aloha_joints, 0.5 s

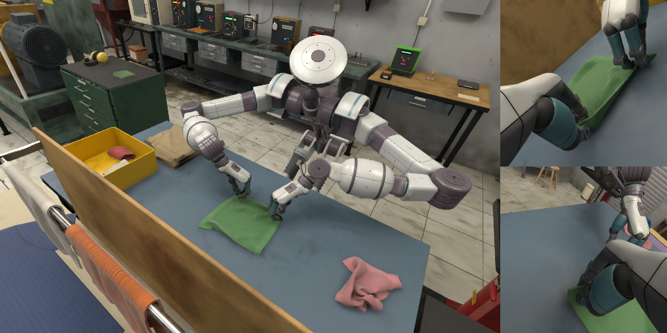R joints 111 44 -72 108 108 -74 -48, 645 -48 31, 0 1 -100, -30 95 1, 0, tips 23 52 152, 30 70 155, 6 68 153. L joints 118 65 -87 136 47 -60 57, 640 148 27, 13 -6 -99, -91 40 -14, 0, tips 21 -50 152, 30 -69 154, 7 -67 153. Torso joints 266. Base. Camera 1312 462 825, -65 -45 -61, -60 80 5
[2.058, 1.137, -1.515, 2.367, 0.826, -1.051, 0.998, 0.00, 0.021, -0.050, 0.152, 0.030, -0.069, 0.154, 0.007, -0.067, 0.153, 1.937, 0.767, -1.260, 1.878, 1.891, -1.285, -0.840, 0.00, 0.023, 0.052, 0.152, 0.030, 0.070, 0.155, 0.006, 0.068, 0.153, 0.266, 0.000, 0.000, 0.000]

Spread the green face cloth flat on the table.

[2.063, 1.140, -1.514, 2.362, 0.843, -1.051, 0.983, 0.00, 0.025, -0.074, 0.142, 0.029, -0.051, 0.147, 0.006, -0.062, 0.150, 1.940, 0.765, -1.257, 1.874, 1.892, -1.290, -0.837, 0.00, 0.025, 0.074, 0.142, 0.029, 0.050, 0.147, 0.006, 0.061, 0.150, 0.266, 0.000, 0.000, 0.000]
